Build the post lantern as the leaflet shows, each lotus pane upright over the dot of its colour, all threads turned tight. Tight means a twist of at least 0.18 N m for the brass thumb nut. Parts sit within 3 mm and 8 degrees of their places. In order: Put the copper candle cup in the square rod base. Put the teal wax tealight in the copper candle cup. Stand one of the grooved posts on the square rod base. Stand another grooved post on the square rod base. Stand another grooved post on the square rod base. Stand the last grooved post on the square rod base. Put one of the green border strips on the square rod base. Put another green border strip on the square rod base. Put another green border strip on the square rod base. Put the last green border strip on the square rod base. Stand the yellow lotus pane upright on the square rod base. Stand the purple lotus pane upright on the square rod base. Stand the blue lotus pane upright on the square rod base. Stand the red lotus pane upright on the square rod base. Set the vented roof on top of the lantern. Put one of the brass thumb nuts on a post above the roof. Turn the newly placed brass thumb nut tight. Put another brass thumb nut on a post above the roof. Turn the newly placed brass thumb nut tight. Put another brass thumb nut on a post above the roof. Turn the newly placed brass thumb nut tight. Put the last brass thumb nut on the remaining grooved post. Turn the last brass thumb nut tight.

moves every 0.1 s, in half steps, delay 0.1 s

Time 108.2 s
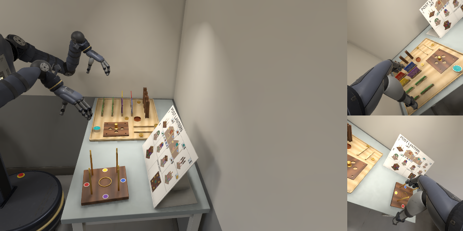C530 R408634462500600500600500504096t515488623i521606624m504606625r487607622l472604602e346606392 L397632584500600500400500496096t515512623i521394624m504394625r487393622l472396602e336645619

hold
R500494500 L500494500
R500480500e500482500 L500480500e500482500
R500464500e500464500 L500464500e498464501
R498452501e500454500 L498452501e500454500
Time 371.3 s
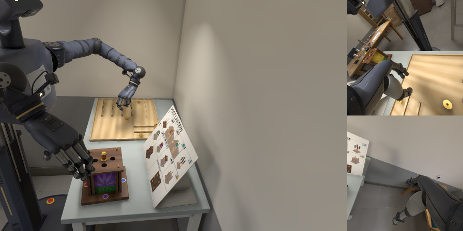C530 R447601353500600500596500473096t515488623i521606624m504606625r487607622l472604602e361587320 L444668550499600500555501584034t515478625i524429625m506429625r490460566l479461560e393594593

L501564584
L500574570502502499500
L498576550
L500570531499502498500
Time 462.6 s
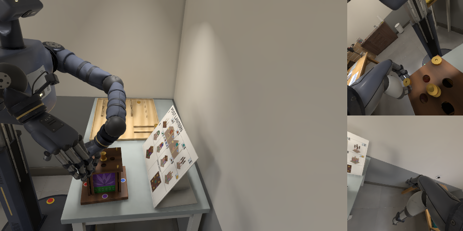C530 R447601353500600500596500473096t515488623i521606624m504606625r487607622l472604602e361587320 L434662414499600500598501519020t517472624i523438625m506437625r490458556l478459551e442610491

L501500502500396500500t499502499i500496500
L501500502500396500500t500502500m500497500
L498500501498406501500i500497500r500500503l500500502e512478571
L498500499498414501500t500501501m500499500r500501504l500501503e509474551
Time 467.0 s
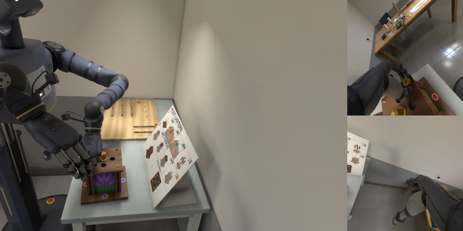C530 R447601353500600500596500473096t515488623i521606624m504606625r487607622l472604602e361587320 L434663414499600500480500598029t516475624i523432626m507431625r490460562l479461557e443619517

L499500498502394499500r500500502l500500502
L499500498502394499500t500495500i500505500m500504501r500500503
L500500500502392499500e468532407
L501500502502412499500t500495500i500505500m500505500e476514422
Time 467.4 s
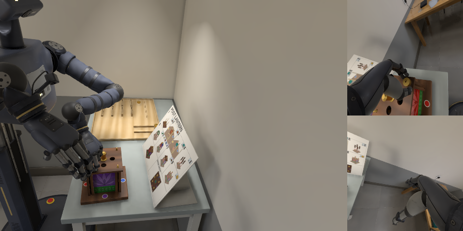C530 R447601353500600500596500473096t515488623i521606624m504606625r487607622l472604602e361587320 L434663414499600499418500557028t515475624i523432626m507432625r490460565l479461559e438628505

L501500502504450499500i500501499m500502499
L499502502504480499500t500492498i500504499m500504498r500500499l500500499
Lt502486496i499507498m499506498r500500497l501500497
Lt502483495i499508498m499507498
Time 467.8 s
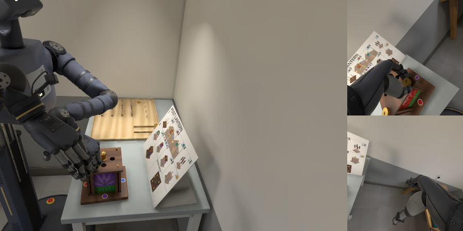C530 R447601353500600500596500473096t515488623i521606624m504606625r487607622l472604602e361587320 L434663414500600499401500517020t515471625i523436625m507435625r490460566l479461560e434630494

Li499509498m500508498r500500497
Lt502484495r500500497l501500497
L500500500500524500500m500507497
L500500500500566500500r500500497e527476557
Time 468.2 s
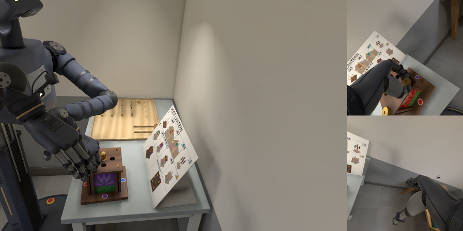C530 R447601353500600500596500473096t515488623i521606624m504606625r487607622l472604602e361587320 L434663414500600500401500517018t515469624i524436625m506437625r490460562l479461556e434630494

L500500500500594500500t502486496m500506498r500500497l500500498
L500500500501604502500t502487496i499508498m500505498l500500498
L500500500501606502500m500504498r500499498l500499498e526458578
L500502500498606501500t501488496i498507497
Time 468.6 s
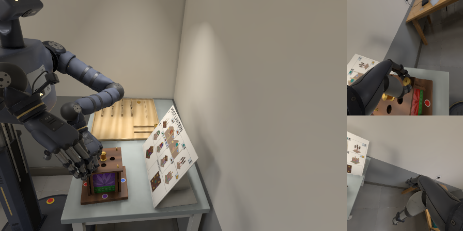C530 R447601354500600500596500473096t515488623i521606624m504606625r487607622l472604602e361587320 L434663414500600501422500563018t516469624i524436626m506437625r490460559l479461554e440624508

L498502501498602501500t501488497i498507498m500504499r499499499l500499499e523442542
L498500501499590502500r499499499l500499499
L500500500499582502500t501484495i499509497m500506498
L499500498499582502500r500499499l500499499
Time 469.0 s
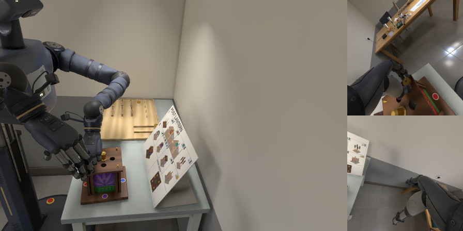C530 R447601353500600500596500473096t515488623i521606624m504606625r487607622l472604602e361587320 L435663414500600501495499600018t516469624i524436625m506437625r490459557l479460552e445613517

L498500499500582500500t501486496m500505498r500499499
L498500501500586500500i498508498
L498500501500596500500e494502437
L498500499500602500500
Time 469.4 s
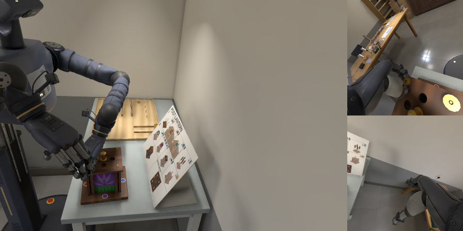C530 R447601353500600500596500473096t515488623i521606624m504606625r487607622l472604602e361587320 L435663414500600501554499584017t516469624i524437625m506437625r490458556l478459551e445612511

L498500499500606500500
L498500501501592502500t500491498i499505499m500502499r500499500e482486407
L498500501501558502500t500498500i500501500m500501500r500499500
L498500501500510500500t500501500i500499500m500498500r500501500
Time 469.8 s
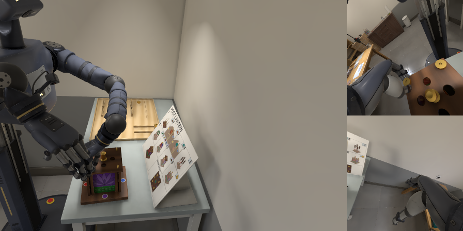C530 R447601353500600500596500473096t515488623i521606624m504606625r487607622l472604602e361587320 L435663414500600500597500526018t516470624i523437625m506438625r490458556l478459551e442610493

L498500501499450498500t499502500i500497500m500497500r500501500
L499500502501410498500t499502499i500496500m500495500e519510588
L501500504500396500500t500502499i500495500m500495500
L501500502498396501500i500497500m500497500
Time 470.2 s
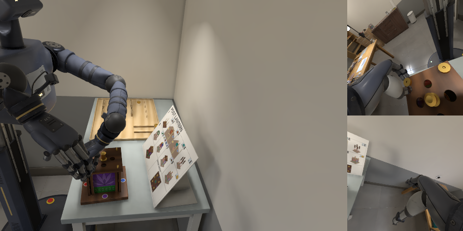C530 R447601353500600500596500473096t515488623i521606624m504606625r487607622l472604602e361587320 L434663414500600501587500550025t515474625i523434626m506435625r490459556l478459551e444611500

L498500501498406501500r500501502l500501501e512478569
L498500501499414498500m500499501r500501504l500501503e509476549
L498500501499418498500t499501501l501503504e496518540
L498500501498418501500r500500506l501501505e482562525
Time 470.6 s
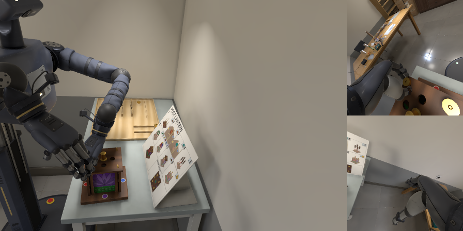C530 R447601353500600500596500473096t515488623i521606624m504606625r487607622l472604602e361587320 L435663414500600501533499594029t516475624i523431626m506432625r490460558l478459552e446608515

L500498500498412501500e479564507
L502498499500406500500r500500504l500500502
L499500498499400498500l500500502
L499500498501396498500r500500502
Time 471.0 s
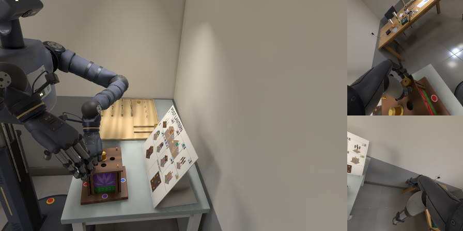C530 R447601354500600500596500473096t515488623i521606624m504606625r487607622l472604602e361587320 L434663414499600500478500598030t515476625i523431626m506431626r490460564l479461557e443620517

L499500498502394499500t500494500i500505500m501505500l500500502
L500498500502394499500t500494499i500503500m500503499
L500500500501402498500t501489497i500505499m500505498r500500498l500500499e469526413
L498500501501436498500t500498499i500501499m500501499r499500500l501500500
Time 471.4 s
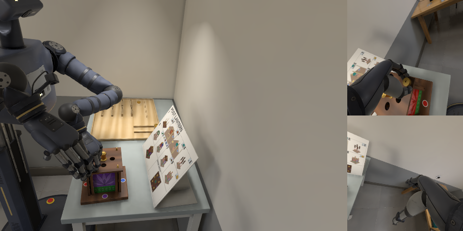C530 R447601353500600500596500473096t515488623i521606624m504606625r487607622l472604602e361587320 L435663414499600499411499546023t515472625i523434626m506434626r490460566l478461559e437629502

L500500500502480499500t501492498i500504499m500503499r500500499e499490480
L502500501502538499500t502487497i499506499m500507498r500500497l500499498
L503500503502584499500t501489497m500506498l501500497
L501500504502602499500t501488497e535462586
